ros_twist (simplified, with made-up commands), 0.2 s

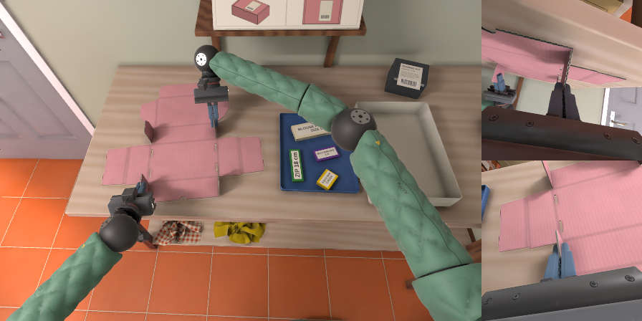R 887 58 48, -65 17 -74, 25 97 0, 2. L 725 331 62, 82 -21 -53, 25 97 0, 2. Base. Camera 245 154 856, 50 -14 -86, -33 -94 -3

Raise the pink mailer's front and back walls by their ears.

right_twist: {linear: {x: 0.002, y: 0.002, z: 0.001}, angular: {x: 0.00, y: 0.00, z: 0.00}}
right_gripper: {position: 0.004}
left_twist: {linear: {x: 0.019, y: -0.002, z: 0.015}, angular: {x: 0.08, y: 0.35, z: -0.02}}
left_gripper: {position: 0.004}
cmd_vel: {linear: {x: 0.000, y: 0.000}, angular: {z: 0.00}}
